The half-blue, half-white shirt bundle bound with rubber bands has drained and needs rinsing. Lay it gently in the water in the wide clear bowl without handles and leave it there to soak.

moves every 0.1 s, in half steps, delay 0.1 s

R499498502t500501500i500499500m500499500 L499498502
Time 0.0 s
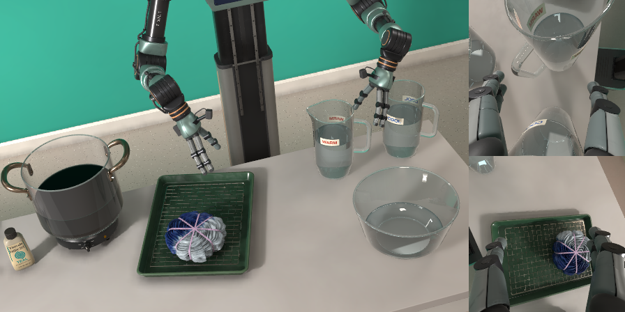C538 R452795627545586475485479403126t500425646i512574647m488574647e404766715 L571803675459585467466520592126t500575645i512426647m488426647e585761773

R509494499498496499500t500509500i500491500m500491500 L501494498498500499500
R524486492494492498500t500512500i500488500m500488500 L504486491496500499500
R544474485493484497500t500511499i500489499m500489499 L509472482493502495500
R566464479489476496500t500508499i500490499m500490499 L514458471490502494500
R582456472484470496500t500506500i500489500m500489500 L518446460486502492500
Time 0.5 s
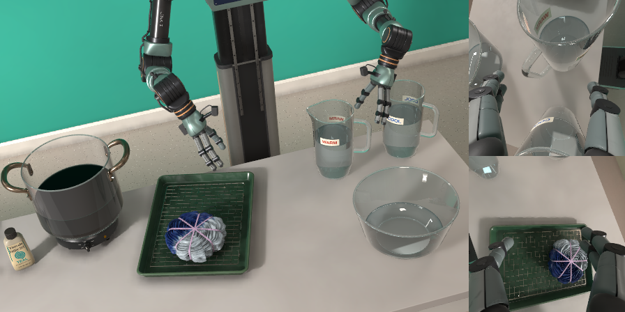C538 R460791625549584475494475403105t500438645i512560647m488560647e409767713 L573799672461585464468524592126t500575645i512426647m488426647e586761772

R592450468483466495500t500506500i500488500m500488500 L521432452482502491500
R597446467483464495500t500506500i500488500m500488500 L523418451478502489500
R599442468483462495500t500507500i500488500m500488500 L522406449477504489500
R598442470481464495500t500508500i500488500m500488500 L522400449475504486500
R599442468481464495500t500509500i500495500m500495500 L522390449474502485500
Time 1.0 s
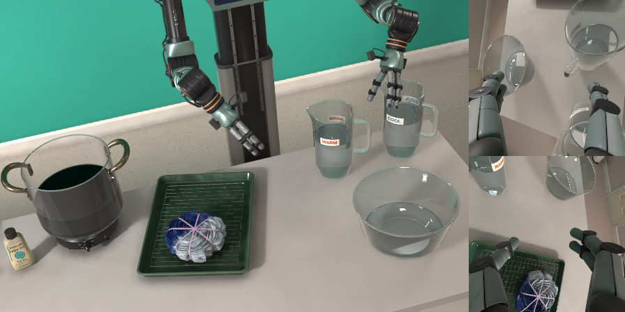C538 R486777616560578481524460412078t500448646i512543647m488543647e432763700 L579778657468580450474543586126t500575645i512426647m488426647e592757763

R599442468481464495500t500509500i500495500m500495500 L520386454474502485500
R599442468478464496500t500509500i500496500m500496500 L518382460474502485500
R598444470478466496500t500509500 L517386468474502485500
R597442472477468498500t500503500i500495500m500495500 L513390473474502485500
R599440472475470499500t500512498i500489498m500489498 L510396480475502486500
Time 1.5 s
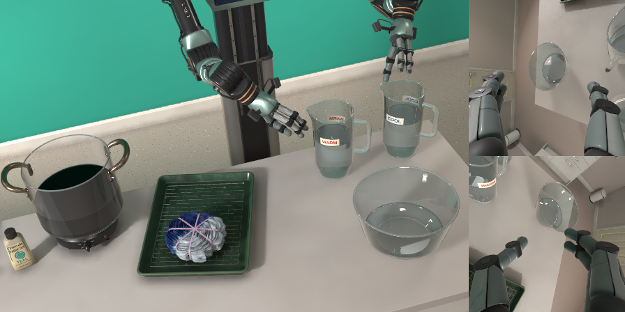C538 R515762607568572489549443434057t500461646i512535647m488535647e452750686 L585747645478570432483566573126t500575645i512426647m488426647e600749754

R601440473473472498500t500505500i500497500m500497500 L508402486479502487500
R593444476475474499500t500501500i500504500m500504500 L506416491482500491500
R579452479476478501500t500496501i500506501m500506501 L502430494484500492500
R562460486478484502500 L500446496488500493500
R540472490485490500500 L498464499491500494500
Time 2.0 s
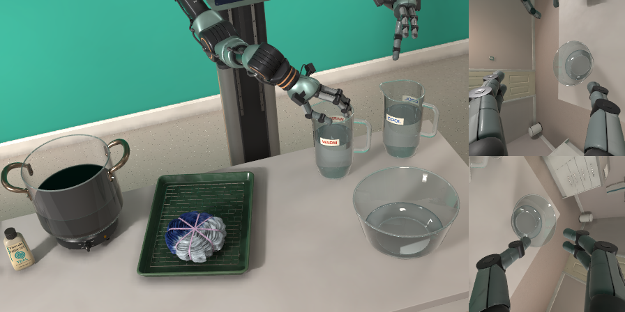C538 R541747600571570490563431463052t500465646i512534646m488534646e465728676 L588724641484559421491579561126t500575645i512426647m488426647e605741748

R521482495489496500500 L497478503
R504492500 L497490503
hold
hold
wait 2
R496496505 L497498503
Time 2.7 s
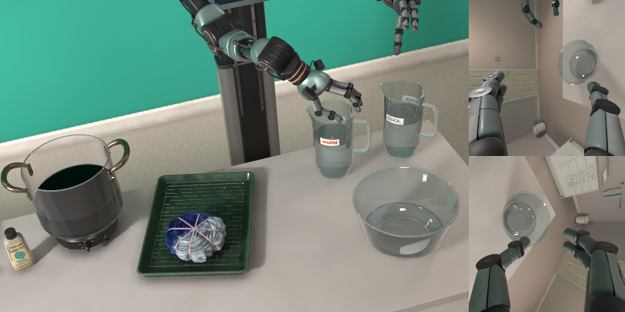C538 R545745599571570487564429469054t500464646i512534647m488534647e468722675 L588720641485557419493581559126t500575645i512426647m488426647e606740747

R493494506 L494496504
hold
hold
hold
R497500503 L499500504
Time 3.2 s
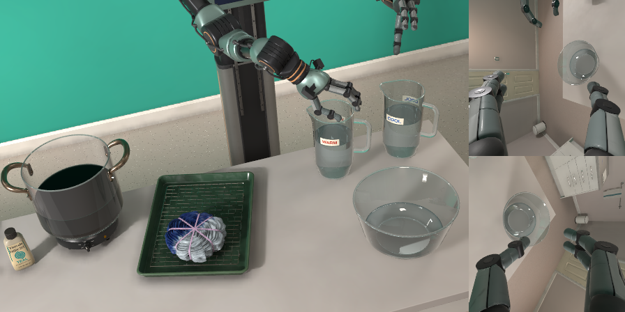C538 R545744599571570487564429469054t500464646i512534647m488534647e468723676 L588720641485557419493581559126t500575645i512426647m488426647e606740747

R497506503e500502496 L499506504e499510497
R497516503e500512496 L497516503e498522495
R497526503e500522496 L497524503e496532494
R497534503e500530496 L497534501e497538497
R497544503e499536497 L497542501e496544500
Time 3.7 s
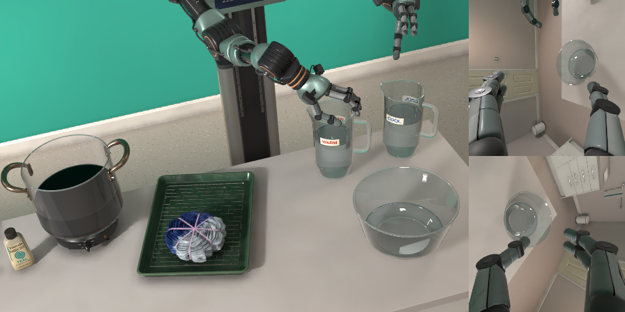C538 R545749599571570487564429469054t500464646i512534647m488534647e468726675 L588725641485557419493581559126t500575645i512426647m488426647e606743747

R497544503e499536497 L497546503e496544500
R497538503e499532497 L497538503e496542499
R497534503e500530496 L497534503e497540497
R497532503e500530496 L497532503e498540495
R497534503e500532496 L497534503e498540495
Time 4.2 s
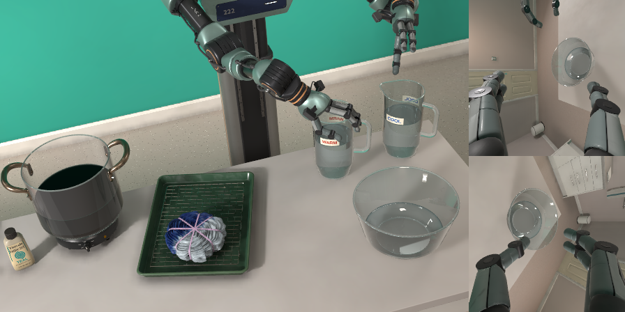C538 R545761599571570488564430469054t500464646i512534647m488534647e468737676 L588737641485557419493581559126t500575645i512426647m488426647e606754748

R497534503e500532496 L499536502e498540495
R497534503e500532496 L499536502e498542495
R497536503e500532496 L497536503e497542497
R497532503e500530496 L497532503e498540495
R497534503e500532496 L497534503e498542495
